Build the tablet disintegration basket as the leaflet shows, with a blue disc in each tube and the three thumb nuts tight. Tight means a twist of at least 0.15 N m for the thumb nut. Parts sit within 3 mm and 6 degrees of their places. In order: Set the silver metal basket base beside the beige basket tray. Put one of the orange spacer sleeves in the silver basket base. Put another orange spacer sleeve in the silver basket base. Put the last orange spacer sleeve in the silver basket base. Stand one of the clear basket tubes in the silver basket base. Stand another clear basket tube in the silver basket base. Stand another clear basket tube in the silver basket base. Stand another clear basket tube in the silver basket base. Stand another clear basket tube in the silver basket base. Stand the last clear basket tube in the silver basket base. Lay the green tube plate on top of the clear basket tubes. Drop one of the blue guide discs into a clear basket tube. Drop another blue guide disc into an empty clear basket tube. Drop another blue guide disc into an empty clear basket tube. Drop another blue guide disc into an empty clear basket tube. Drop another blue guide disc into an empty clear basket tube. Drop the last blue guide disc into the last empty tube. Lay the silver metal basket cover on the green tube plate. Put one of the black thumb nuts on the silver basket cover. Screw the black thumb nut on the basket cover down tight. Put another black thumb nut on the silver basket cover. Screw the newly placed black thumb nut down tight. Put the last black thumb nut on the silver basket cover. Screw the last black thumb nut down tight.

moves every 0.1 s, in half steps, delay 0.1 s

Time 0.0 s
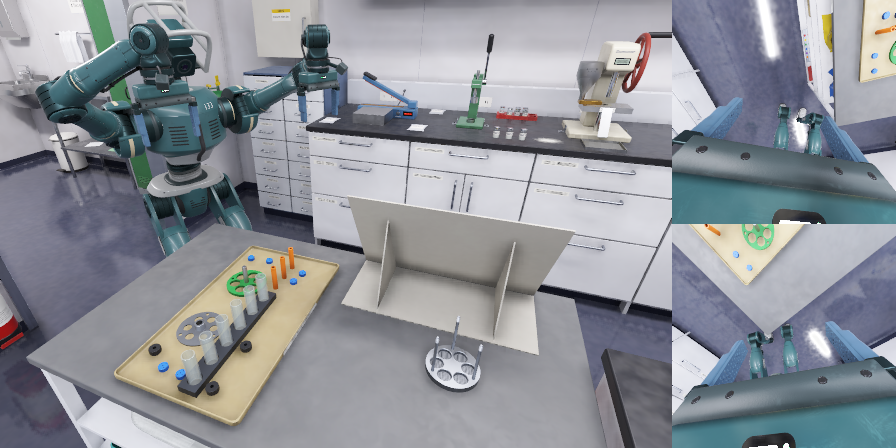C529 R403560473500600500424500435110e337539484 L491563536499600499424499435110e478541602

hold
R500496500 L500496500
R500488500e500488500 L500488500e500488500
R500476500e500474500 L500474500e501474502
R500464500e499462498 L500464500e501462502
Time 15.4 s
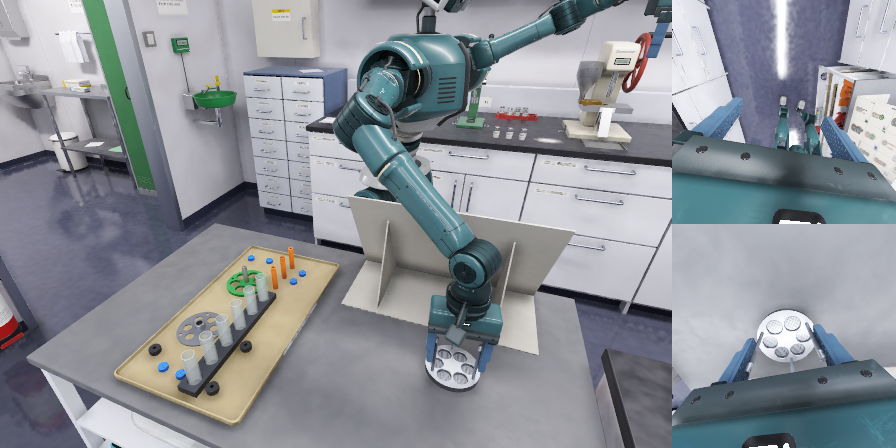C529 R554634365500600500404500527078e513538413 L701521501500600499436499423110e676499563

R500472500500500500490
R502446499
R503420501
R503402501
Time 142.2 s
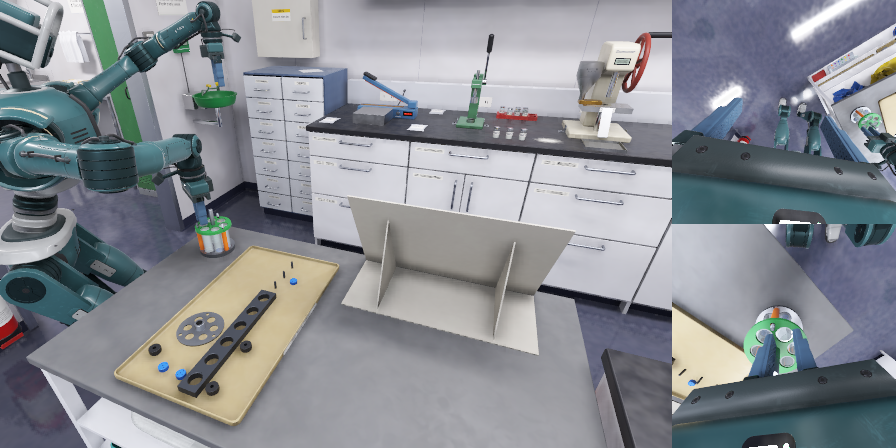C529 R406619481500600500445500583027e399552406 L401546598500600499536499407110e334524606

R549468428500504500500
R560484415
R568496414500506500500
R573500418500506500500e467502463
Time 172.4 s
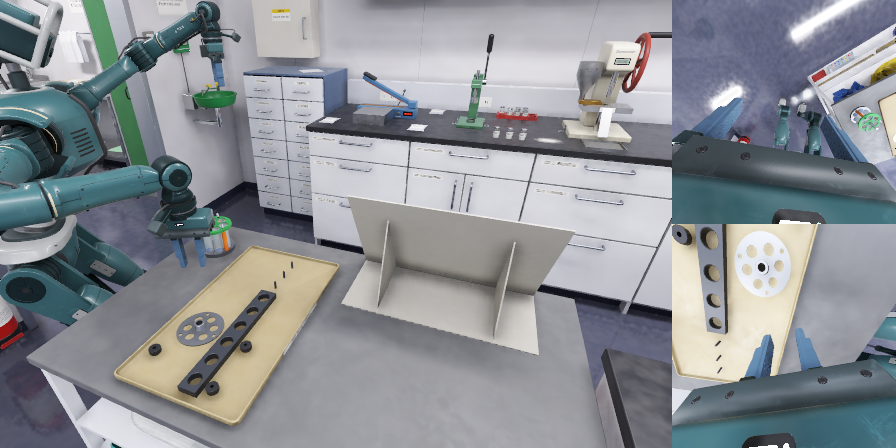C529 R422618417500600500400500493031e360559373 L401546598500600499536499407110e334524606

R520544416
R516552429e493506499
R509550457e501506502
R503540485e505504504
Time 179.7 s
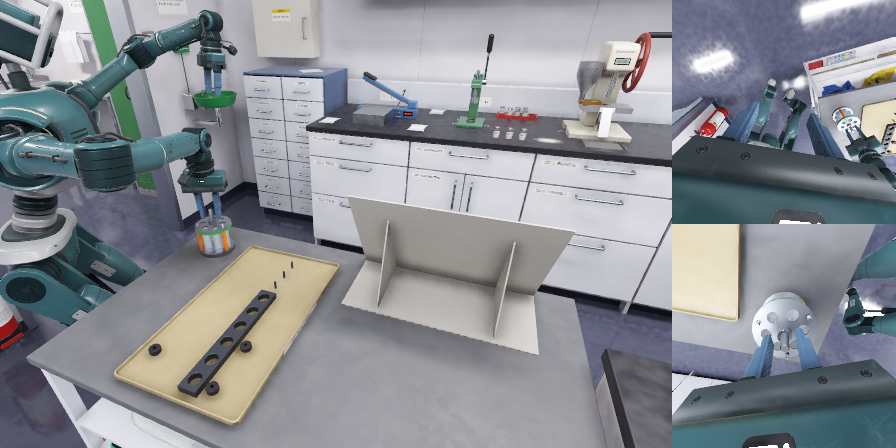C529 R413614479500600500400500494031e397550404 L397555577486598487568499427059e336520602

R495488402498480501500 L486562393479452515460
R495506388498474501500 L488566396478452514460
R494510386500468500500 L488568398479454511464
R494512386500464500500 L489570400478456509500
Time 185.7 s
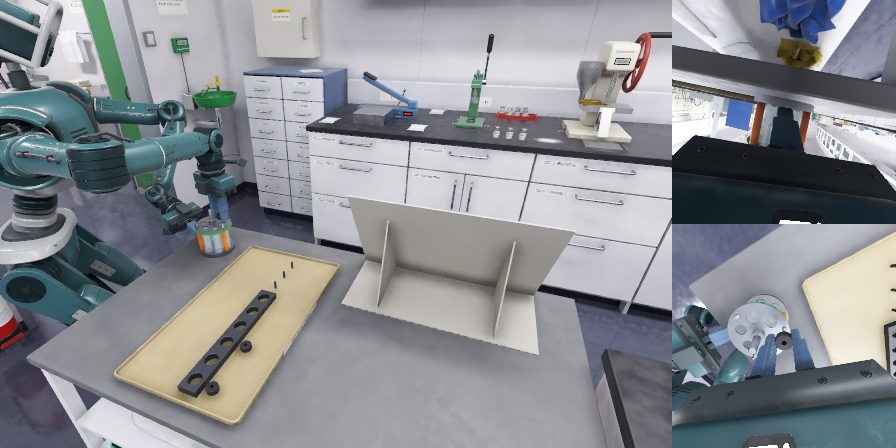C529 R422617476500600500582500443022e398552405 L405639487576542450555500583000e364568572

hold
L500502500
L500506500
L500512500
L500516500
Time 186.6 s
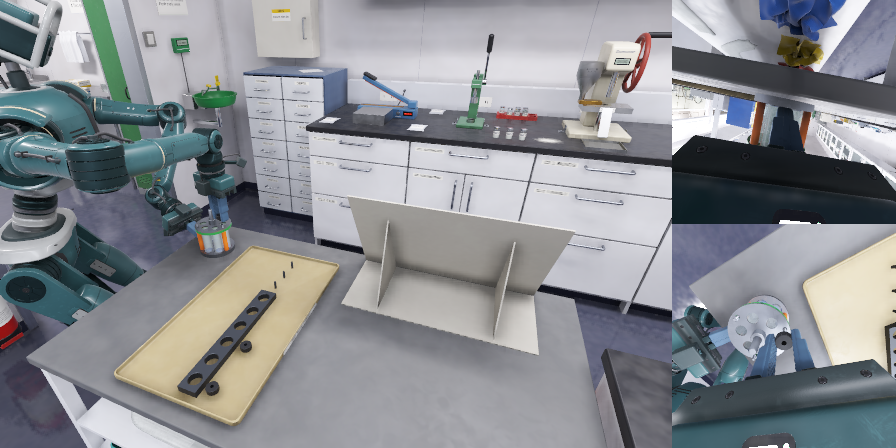C529 R422617476500600500582500443022e398552405 L405639487577540450555499584000e364569572

R502510499 L498520501
R502518499 L498522501
R502520499
R503516501
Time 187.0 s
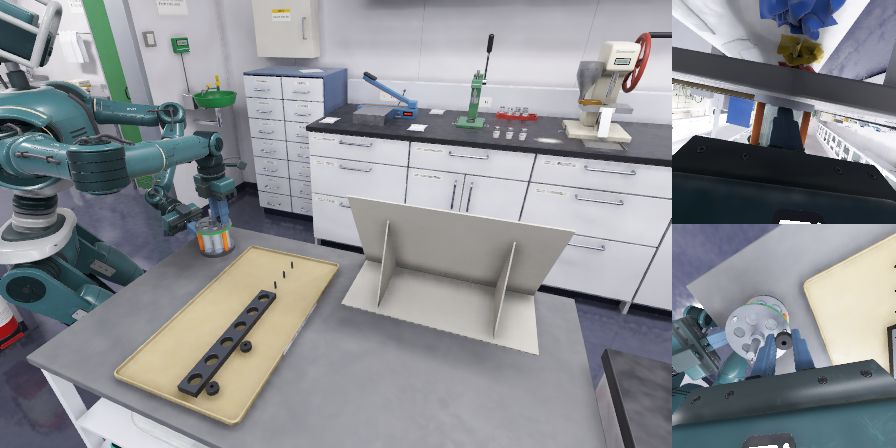C529 R422619476500600500582500443022e398553405 L405639487577539450555499584000e364570572

hold
R502504499
hold
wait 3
R503502501
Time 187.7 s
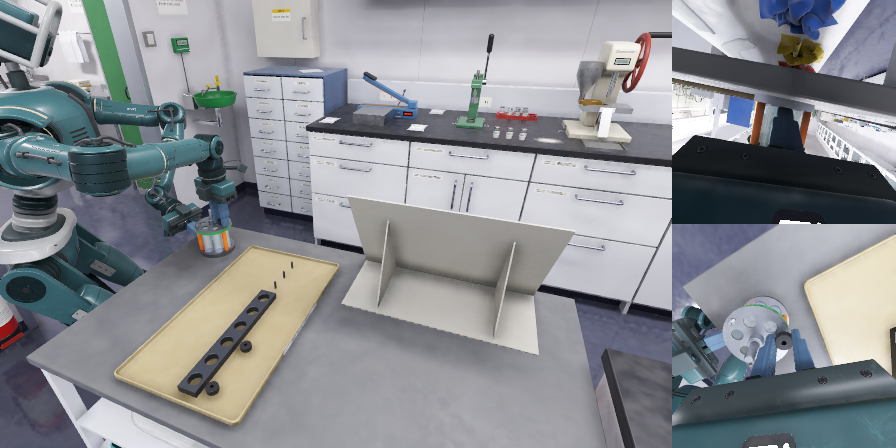C529 R422620476500600500582500443022e398553405 L405639487577539450555499584000e364570572

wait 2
R503508501500514500490
R503512501500534500500
R503510501500564500500
R503504501500590500500e500498500
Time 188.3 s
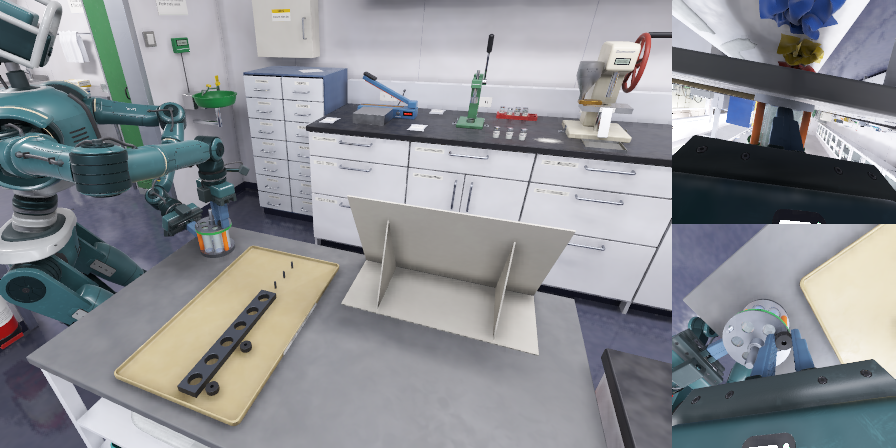C529 R422621476500600500565500424022e398554406 L405639487577539450555499584000e364570572

R503504501500604500500
R503504501500606500500
R503504501500606500500
R503504501500606500500e500498500
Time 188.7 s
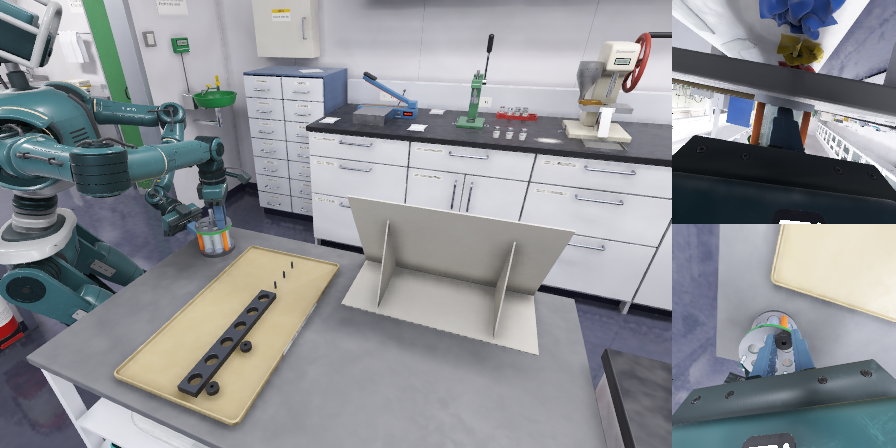C529 R422622476500600500494500400022e398554406 L405639487577539450555499584000e364570572

R503504501500606500500
R503504501500606500500
R503504501500606500500e500500500
R503504501500606500500
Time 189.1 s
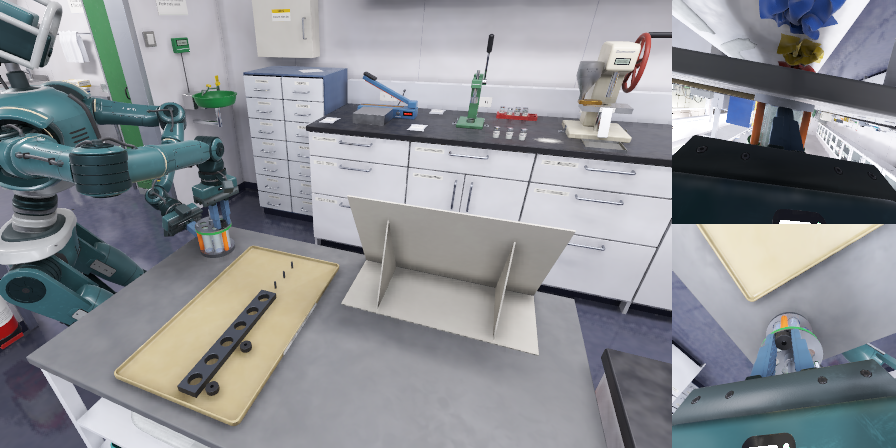C529 R422622476500600500425500434022e398554406 L405639487577539450555499584000e364570572

R503504501500606500500
R503504501500606500500e500496500
R503504501500604500500
R503504501500604500500
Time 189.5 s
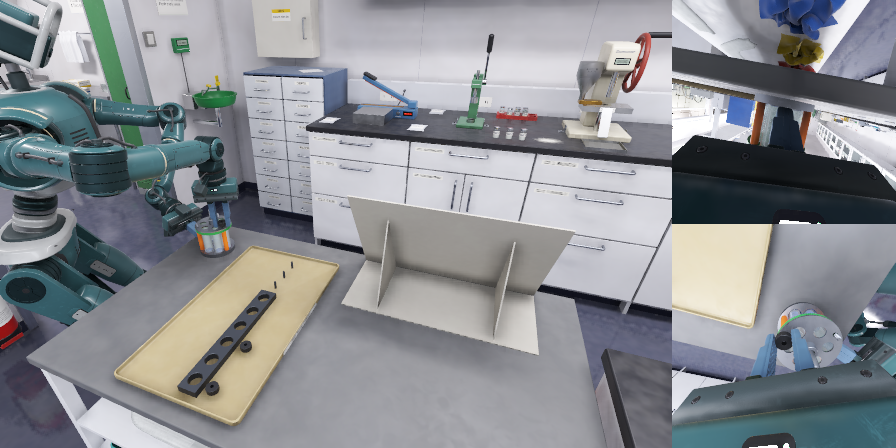C529 R422622476500600500400500496022e398554406 L405639487577539450555499584000e364570572

R503504501500606500500
R503504501500606500500e501498502
R503504501500606500500
R503504501500606500500
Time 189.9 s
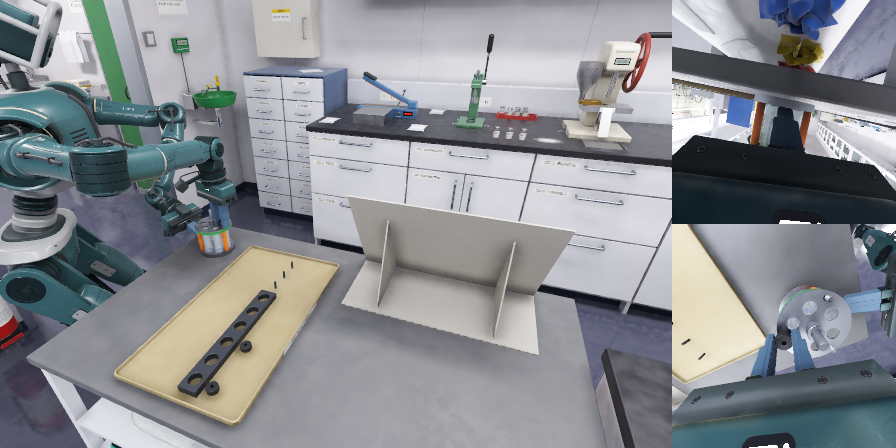C529 R422622476500600500433500574022e398553406 L405639487577539450555499584000e364570572

R503504501500606500500
R503504501500604500500e500496500
R503504501500604500500
R503504501500606500500
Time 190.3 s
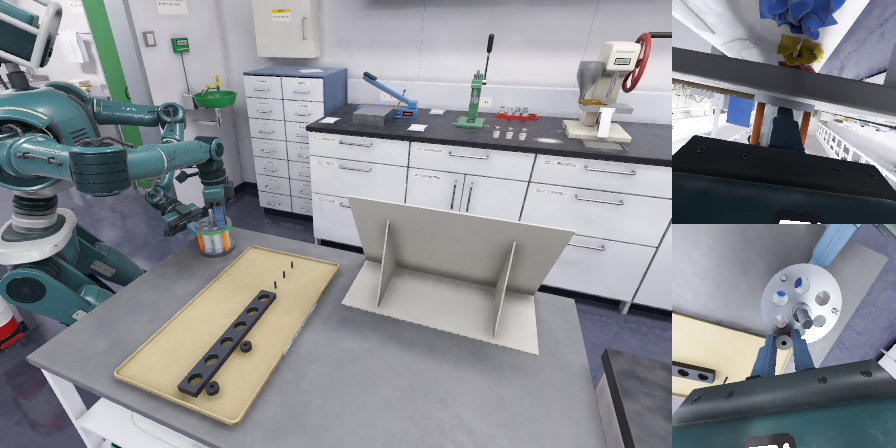C529 R422622476500600500494500600022e398554406 L405639487577539450555499584000e364570572

R503504501500606500500
R503504501500606500500
R503504501500606500500e501496502
R503504501500606500500
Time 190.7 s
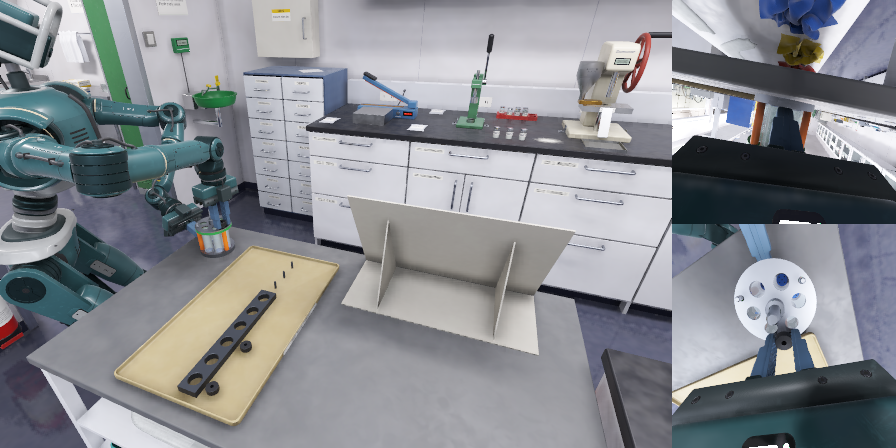C529 R422622476500600500573500568022e398554406 L405639487577539450555499584000e364570572

R503504501500604500500
R503504501500598500500
R503504501500562500500
R503504501500524500500
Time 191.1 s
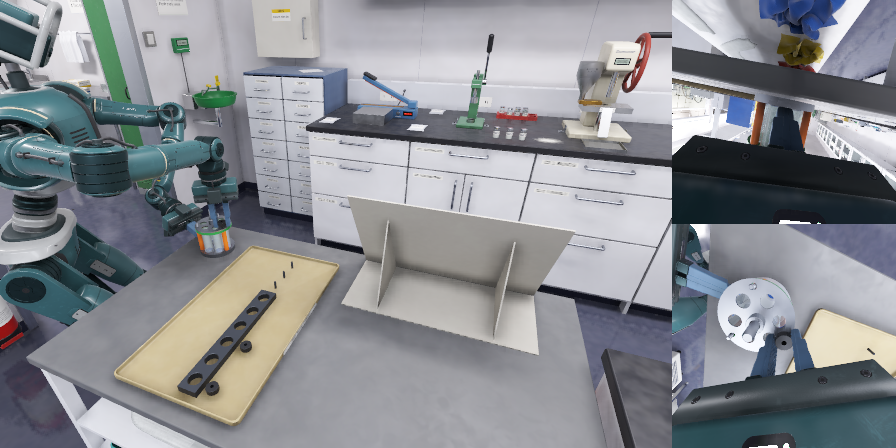C529 R422622476500600500599500510022e399554406 L405639487577539450555499584000e364570572

hold
hold
R503504501500484500514
R503504501500464500508
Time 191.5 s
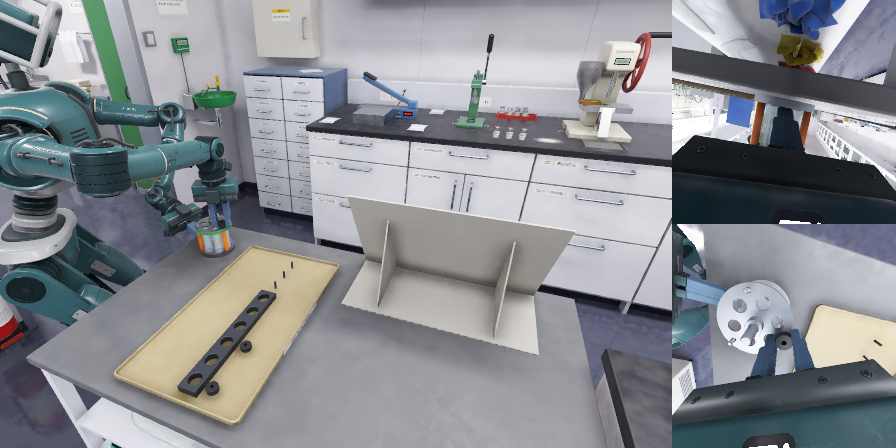C529 R422622476500600500599500512027e399554406 L405639487577539450555499584000e364570572

R502504499500434500500e499496498
R502502499500408500500
R502502499500396500500
R502502499500394500500
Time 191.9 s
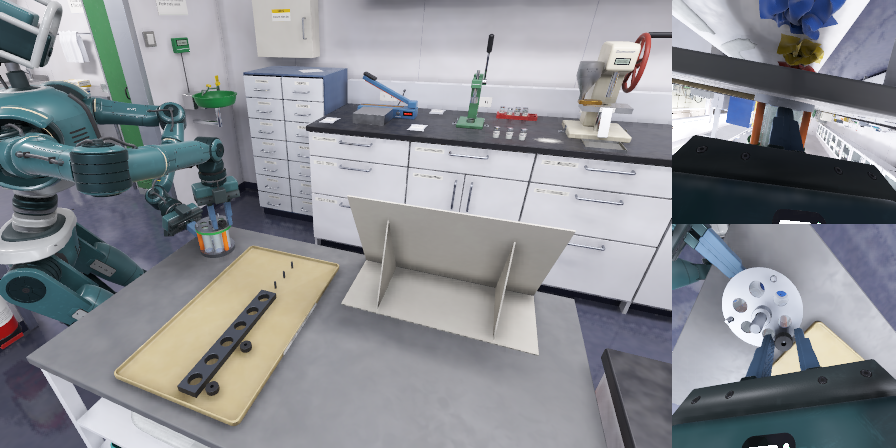C529 R422622476501600500575500566030e399554406 L405639487577539450555499584000e364570572

R502502499500394500500e499498498
R502502499500396500500
R503500501500396500500
R502502499498394501500
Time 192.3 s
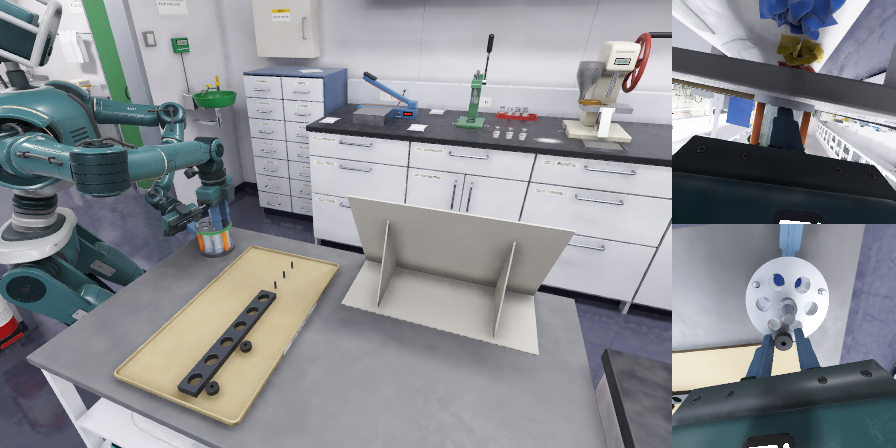C529 R422622476501600500507500600030e398554406 L405639487577539450555499584000e364570572

R502502499500394500500e500498500
R503502501501394502500
R503502501501396502500
R502502499500396500500 L498524501
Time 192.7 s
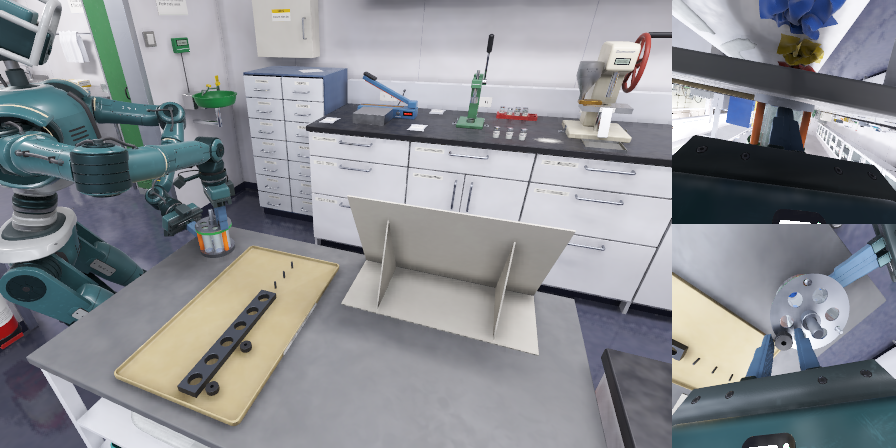C529 R422622476500600500435500576030e399554406 L405639487577539450555499584000e364570572

R502502499500394500500e498494501
R502502499500394500500
R503500501500394500500
R502500499500396500500 L496522502
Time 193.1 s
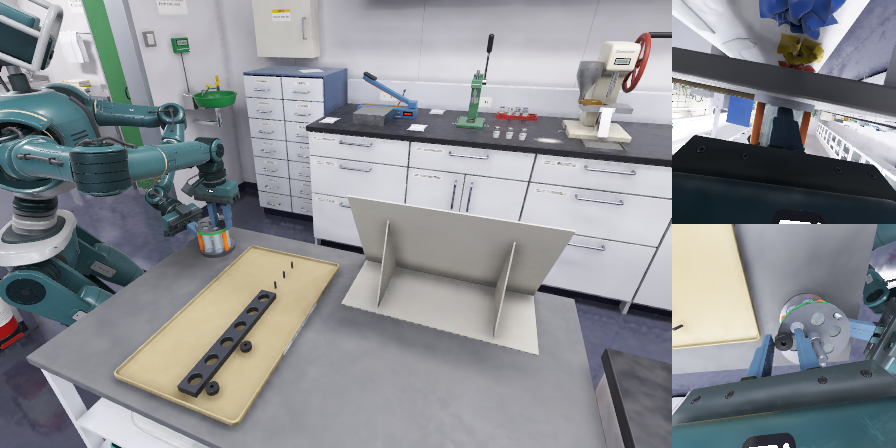C529 R422622476500600500400501508030e398554406 L405639487577539450555499584000e364570572

R502502499500396500500
R502502499501394502500e501496502
R503502501499394503500
R503502501500394500500 L498522501
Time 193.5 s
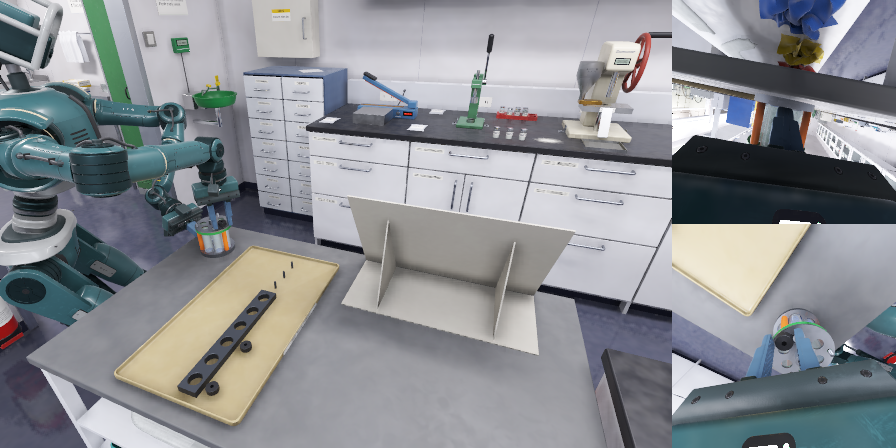C529 R422622476500600500424500436030e399553406 L405639487577539450555499584000e364570572

R502502499500394500500
R502502499500396500500
R502502499500396500500e500498500 L498524501
R500502500500394500500
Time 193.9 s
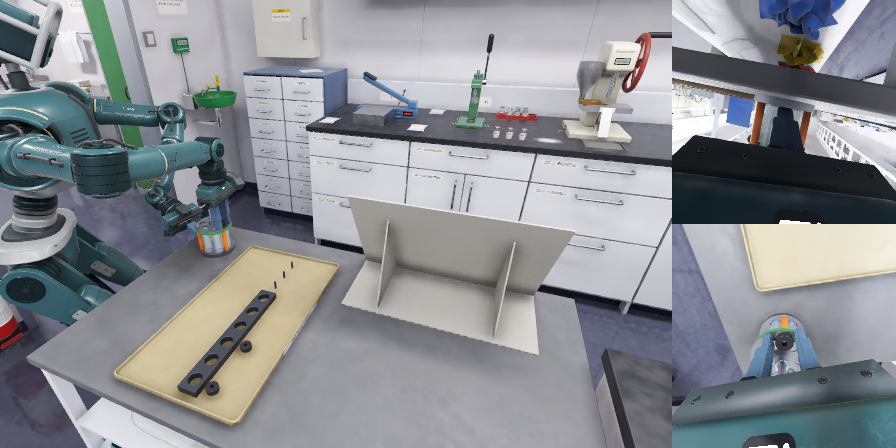C529 R422622476500600500481500402030e399554406 L405639487577539450555499584000e364570572

R502502499500394500500
R502504499498396501500
R503502501500396500500e500496500
R503500501501402502500
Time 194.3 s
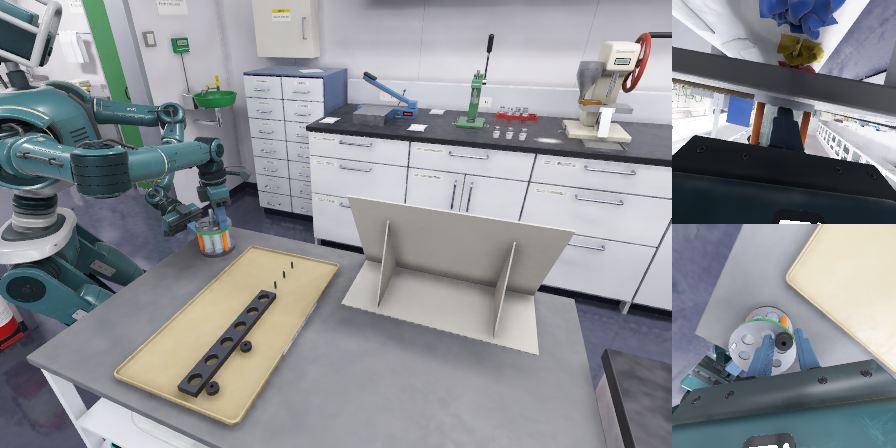C529 R422622476500600499555499417030e398554406 L405639487577539450555499584000e364570572

R503500501501438502500
R502502499500476500500
hold
hold
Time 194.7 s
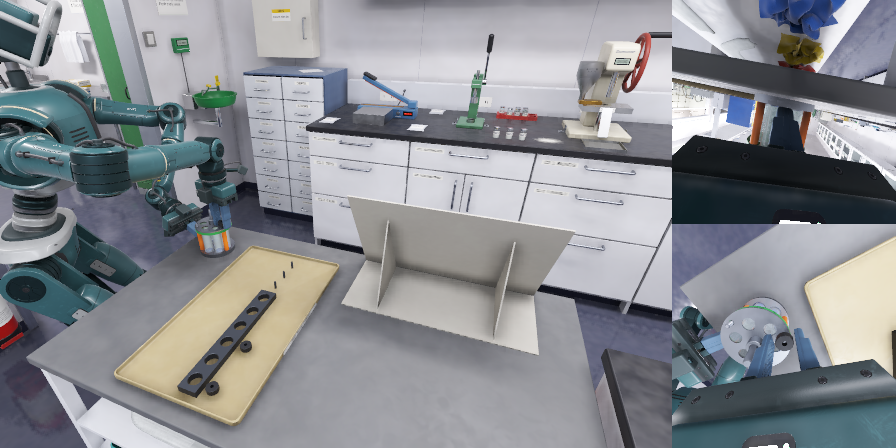C529 R422622476500600500582500443030e398554406 L405639487577539450555499584000e364570572

R504502500498516501485
R504502500498536501500
R502502499500564500500
R502502499502590499500e498498496
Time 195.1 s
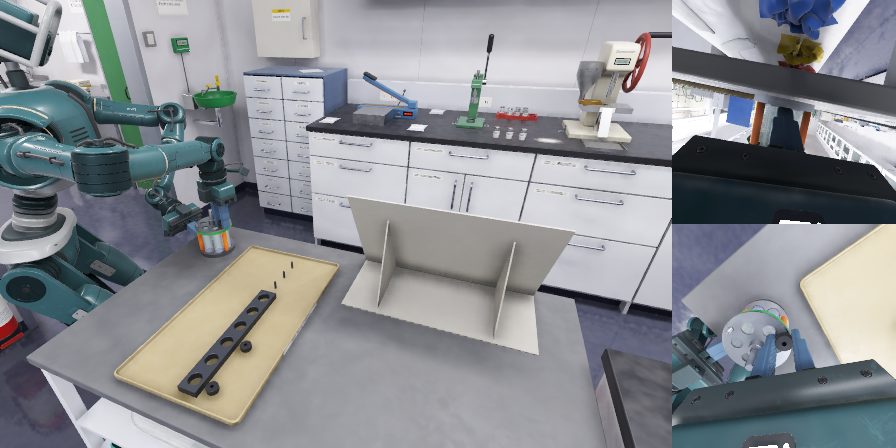C529 R422622476500600499571499429022e399554406 L405639487577539450555499584000e364570572

R502502499500604500500
R502502499501606502500 L496524502
R503502501501606502490e498498501
R503502501500606500500
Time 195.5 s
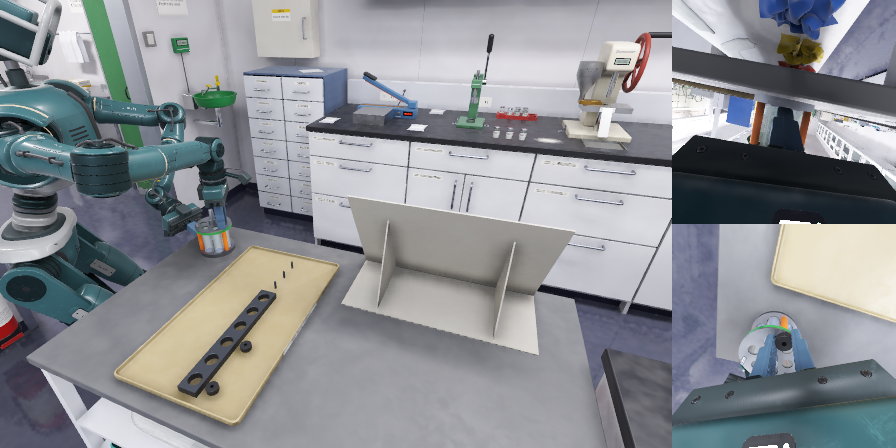C529 R422622476500600500493500400021e399554406 L405639487577539450555499584000e364570572

R503502501500606500500
R503502501500604500500 L498522501
R503502501500604500500
R503502501500606500500e502494504
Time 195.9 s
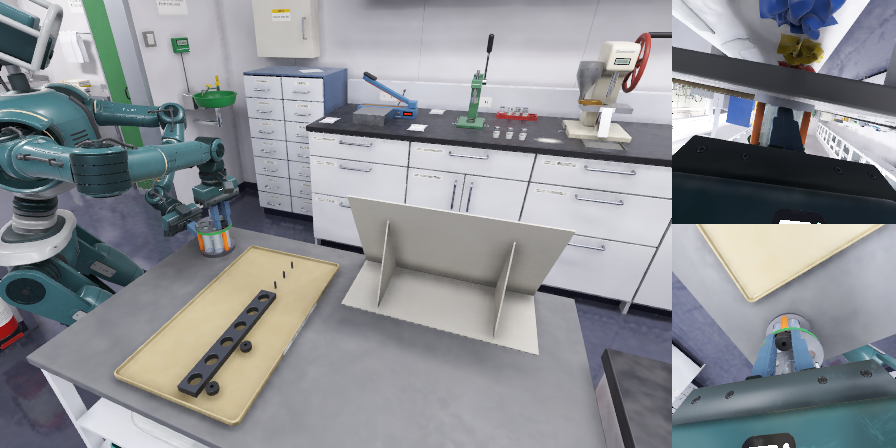C529 R422622476500600499432500426021e398554406 L405639487577539450555499584000e364570572

R503502501500606500500
R504502503500606500500
R503502501500606500500
R504502503500606500500 L496524502
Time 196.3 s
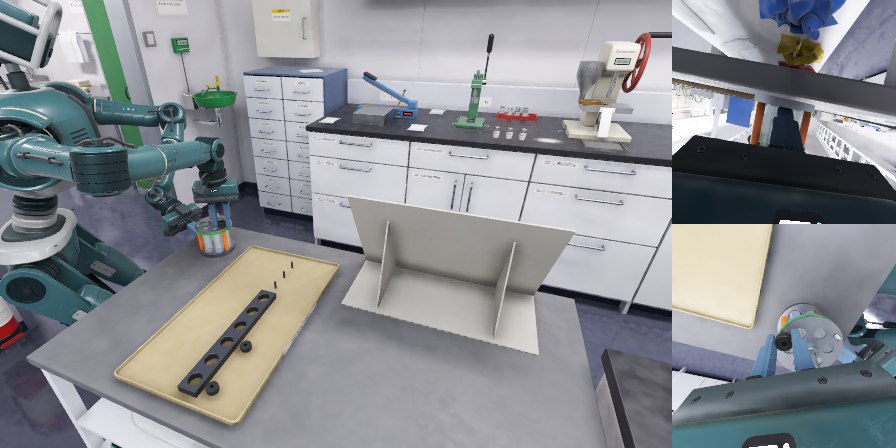C529 R422622476500600499400500496021e398554406 L405639487577539450555499584000e364570572

R504502503500606500500e501496502
R504502503500606500500
R504502503500606500500
R503502501500604500500
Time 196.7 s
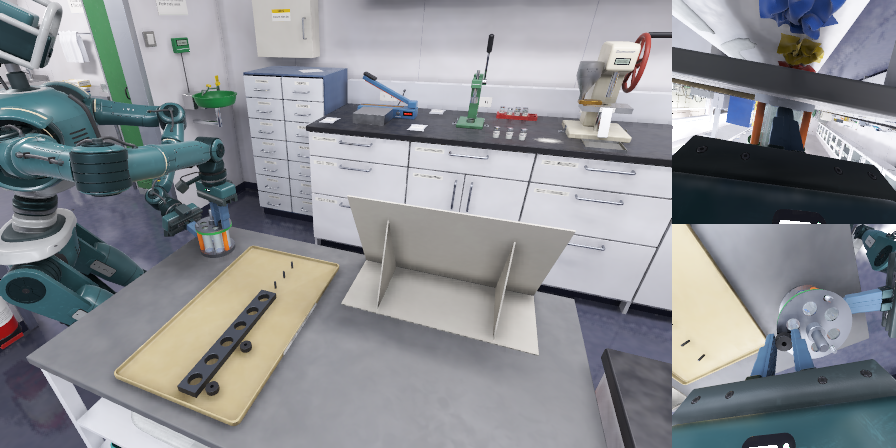C529 R422622476500600500426500567021e399554406 L405639487577539450555499584000e364570572

R504502500499604498500
R504502500499606498500e500494500
R504502500500606500500
R504502500500606500500
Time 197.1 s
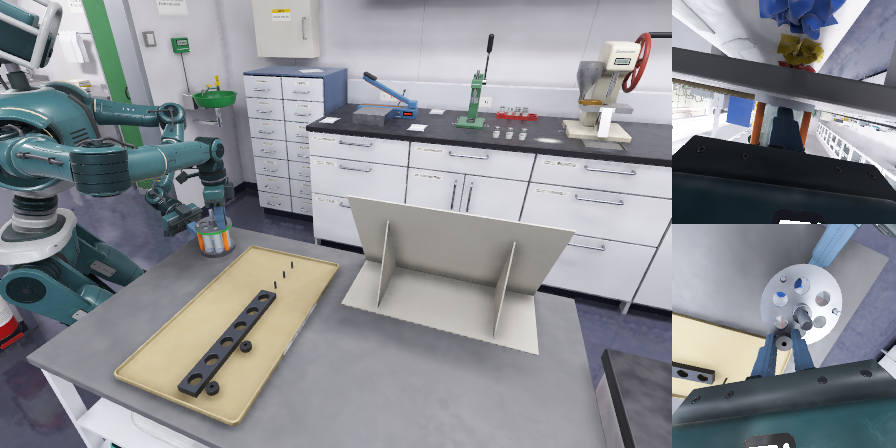C529 R422622476500600500494500600021e398554406 L405639487577539450555499584000e364570572

R504502500500606500500
R504502500500606500500
R504502500500606500500e500498500
R504502498500606500500
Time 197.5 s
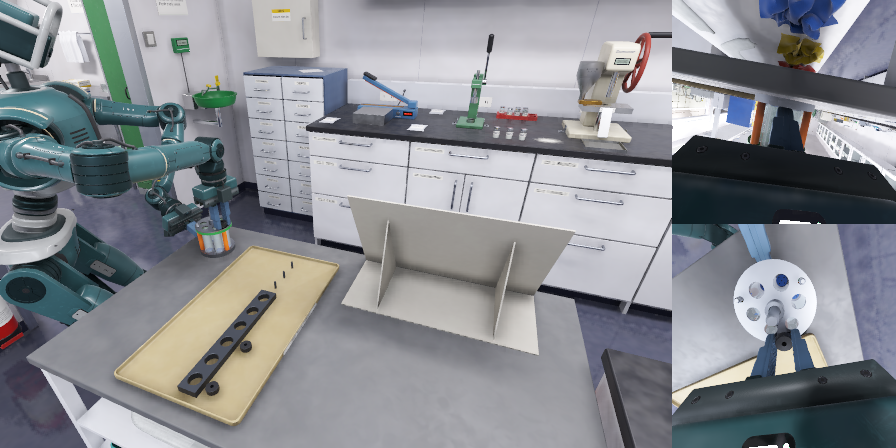C529 R422622476500600500566500575021e398554406 L405639487577539450555499584000e364570572

R504502498498606501500
R504502498498598501500e501496502
R504502498500562500500
R504502498500524500500
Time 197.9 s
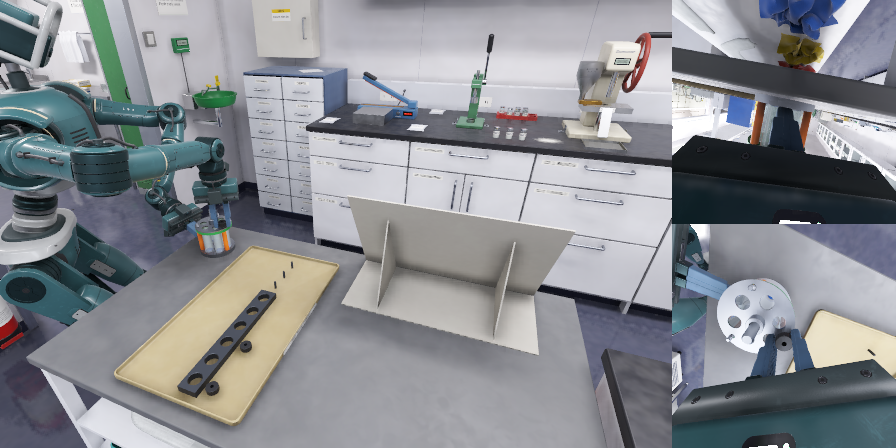C529 R422622476500600500599500513021e399554406 L405639487577539450555499584000e364570572

hold
hold
R504502498498484501515
R504502498498464501508
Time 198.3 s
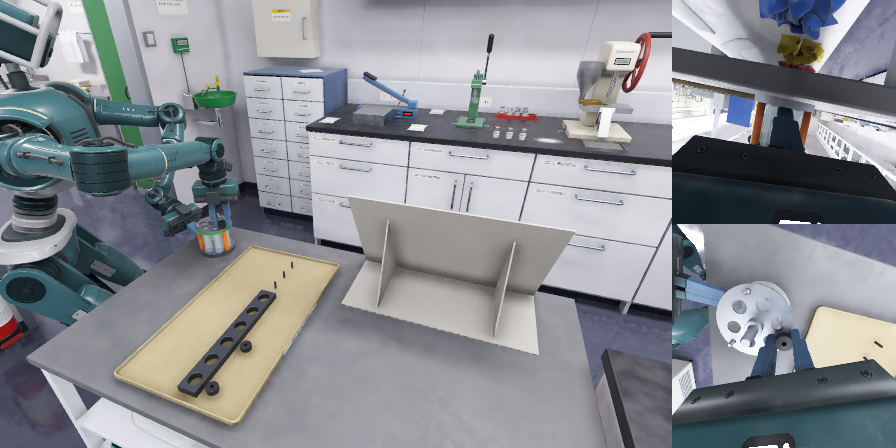C529 R422622476500600500600500509022e399554406 L405639487577539450555499584000e364570572

R502502499500434500500
R500502500500410500500
R500502500500398500500
R503502501500394500500e500496500
